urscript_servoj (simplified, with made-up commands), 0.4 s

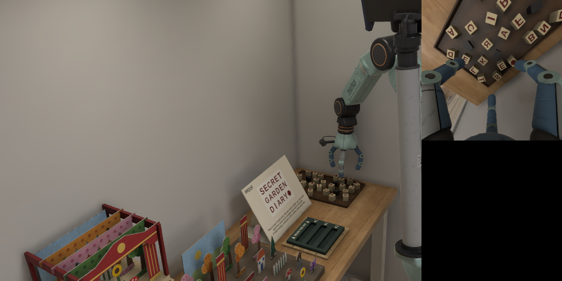R joints 6 35 99 6 40 38, 493 -35 86, -3 6 -100, 67 -74 -6, 97, tips 0 -61 146, 47 27 147, -47 27 147. Torso joints 287. Base. Camera -822 1017 943, 86 -33 -39, -40 -91 -10
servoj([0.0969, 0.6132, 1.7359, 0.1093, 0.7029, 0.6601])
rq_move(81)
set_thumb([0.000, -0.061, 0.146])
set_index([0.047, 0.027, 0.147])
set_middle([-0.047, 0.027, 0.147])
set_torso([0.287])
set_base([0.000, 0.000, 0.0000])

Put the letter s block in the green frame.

servoj([0.1268, 0.6475, 1.7500, 0.0339, 0.6231, 0.8712])
rq_move(137)
set_thumb([0.000, -0.047, 0.147])
set_index([0.031, 0.018, 0.147])
set_middle([-0.031, 0.018, 0.147])
